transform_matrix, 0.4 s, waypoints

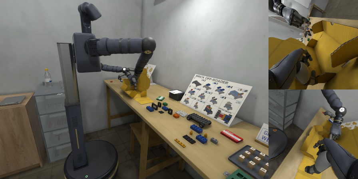R 413 -90 126, 0 -12 -99, 4 99 -12, 49, tips 15 3 125, 15 91 126, 6 44 74, -10 41 66, -22 39 60. L 536 116 64, 45 -16 -88, 5 99 -16, 21, tips 13 -22 105, 17 -72 107, 6 -44 74, -10 -40 66, -21 -39 60. Base. Camera -94 -1082 477, 44 84 -32, 89 -45 3
right matrix: -0.999 0.036 0.000 0.413 0.036 0.992 -0.118 -0.090 -0.004 -0.118 -0.993 0.126; gripper: 0.049; thumb: 0.015 0.003 0.125; index: 0.015 0.091 0.126; middle: 0.006 0.044 0.074; ring: -0.010 0.041 0.066; little: -0.022 0.039 0.060
left matrix: -0.893 0.048 0.448 0.536 -0.028 0.987 -0.161 0.116 -0.450 -0.157 -0.879 0.064; gripper: 0.021; thumb: 0.013 -0.022 0.105; index: 0.017 -0.072 0.107; middle: 0.006 -0.044 0.074; ring: -0.010 -0.040 0.066; little: -0.021 -0.039 0.060
base: 0.000 0.000 0.000

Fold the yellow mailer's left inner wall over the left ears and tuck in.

right matrix: -0.999 0.034 -0.009 0.404 0.035 0.991 -0.126 -0.101 0.004 -0.126 -0.992 0.127; thumb: 0.015 0.003 0.124; index: 0.015 0.090 0.125; ring: -0.010 0.041 0.065; little: -0.021 0.039 0.060
left matrix: -0.900 0.048 0.434 0.536 -0.034 0.983 -0.178 0.116 -0.435 -0.175 -0.883 0.050; gripper: 0.023; thumb: 0.022 -0.020 0.107; index: 0.016 -0.073 0.107; middle: 0.006 -0.043 0.074
base: 0.000 0.000 -0.001
